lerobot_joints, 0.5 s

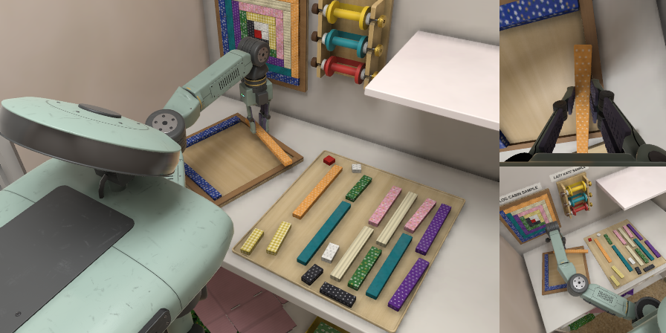R joints -48 109 92 55 73 99 -68, 835 211 67, 0 -1 -100, 87 -50 0, 24. Torso joints 495. Base. Camera -198 -526 939, 62 47 -63, 56 -82 -6
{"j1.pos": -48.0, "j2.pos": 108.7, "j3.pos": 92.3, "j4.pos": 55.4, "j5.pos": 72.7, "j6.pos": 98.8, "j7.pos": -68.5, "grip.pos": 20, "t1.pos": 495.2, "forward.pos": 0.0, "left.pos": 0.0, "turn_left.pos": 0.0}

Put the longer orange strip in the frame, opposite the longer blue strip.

{"j1.pos": -43.6, "j2.pos": 106.8, "j3.pos": 95.4, "j4.pos": 42.2, "j5.pos": 74.6, "j6.pos": 99.0, "j7.pos": -71.0, "grip.pos": 11, "t1.pos": 495.2, "forward.pos": 0.0, "left.pos": 0.0, "turn_left.pos": 0.0}
